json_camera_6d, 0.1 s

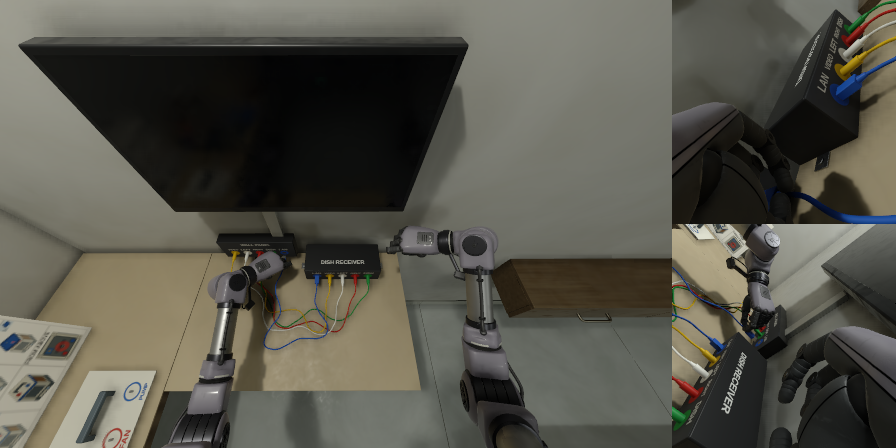R 188 85 688, -27 27 92, -95 -24 -21, 10, tips 16 29 108, 22 64 109, 5 43 74, -11 40 66, -27 38 60. L -193 158 818, 16 15 97, -81 59 4, 0, tips 13 -39 108, 21 -52 111, 5 -45 62, -12 -43 56, -28 -40 51. Base. Head 0 55. Camera 809, 0 -57 -82
{"right": {"position": [0.188, 0.085, 0.688], "rotation": [-0.164, 0.932, -0.323, -0.949, -0.238, -0.205], "gripper": 0.010, "thumb": [0.016, 0.029, 0.108], "index": [0.022, 0.064, 0.109], "middle": [0.005, 0.043, 0.074], "ring": [-0.011, 0.040, 0.066], "little": [-0.027, 0.038, 0.060]}, "left": {"position": [-0.193, 0.158, 0.818], "rotation": [0.564, 0.796, -0.218, -0.810, 0.585, 0.043], "gripper": 0.000, "thumb": [0.013, -0.039, 0.108], "index": [0.021, -0.052, 0.111], "middle": [0.005, -0.045, 0.062], "ring": [-0.012, -0.043, 0.056], "little": [-0.028, -0.040, 0.051]}, "base": [0.000, 0.000, 0.000], "head": [-0.002, 0.959]}

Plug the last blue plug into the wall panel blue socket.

{"right": {"position": [0.188, 0.085, 0.688], "rotation": [-0.164, 0.932, -0.323, -0.949, -0.238, -0.205], "gripper": 0.011, "thumb": [0.016, 0.028, 0.108], "index": [0.022, 0.064, 0.109], "middle": [0.005, 0.043, 0.074], "ring": [-0.012, 0.040, 0.066], "little": [-0.027, 0.038, 0.059]}, "left": {"position": [-0.193, 0.153, 0.821], "rotation": [0.610, 0.749, -0.258, -0.762, 0.644, 0.067], "gripper": 0.000, "thumb": [0.016, -0.045, 0.106], "index": [0.020, -0.046, 0.107], "middle": [0.005, -0.045, 0.062], "ring": [-0.012, -0.042, 0.056], "little": [-0.027, -0.039, 0.051]}, "base": [0.000, 0.000, 0.000], "head": [-0.002, 0.959]}
